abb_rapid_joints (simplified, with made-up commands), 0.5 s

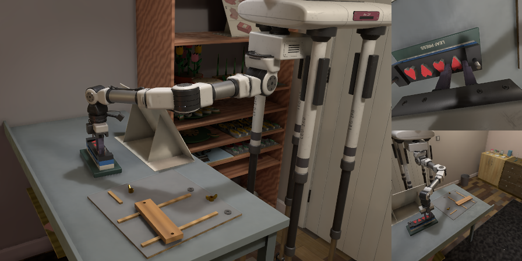R joints -16 88 96 72 -90 -84 125, 824 -215 82, 0 0 -100, 2 100 0, 26. Torso joints 681. Base. Camera 1135 1133 677, -45 -82 -35, -88 47 3
MoveAbsJ [-15.6,87.7,95.5,71.6,-89.8,-84.1,125.0], v10, fine, tool0;
g_MoveTo 26.4;
Set_torso [680.6];
Set_base [0.0,0.0,0.0];

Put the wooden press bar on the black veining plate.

MoveAbsJ [-19.7,93.4,92.5,75.9,-94.0,-88.5,114.8], v150, fine, tool0;
Set_torso [679.7];
Set_base [0.0,0.2,0.0];
